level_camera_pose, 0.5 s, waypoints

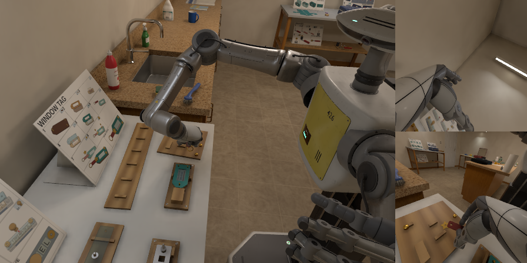R 3 693 857, -13 91 39, 95 0 31, 3, tips 17 37 123, 18 64 124, 7 48 70, -11 46 62. L 168 274 212, -80 -3 60, 55 37 75, 104, tips 9 10 133, 25 -112 135, 7 -113 135, -11 -113 131. Base. Camera 765, 4 59 80, 100 -6 0
R501673464487591539595500531003t500500500i500500500m500500500r500500500 L542568303420497560555537575104t500500500i500500500m500500500r500500500 B500500500

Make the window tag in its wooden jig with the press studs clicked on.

R499676419500596529600500499000t501506498i501495498 L542568303420497561555537575104
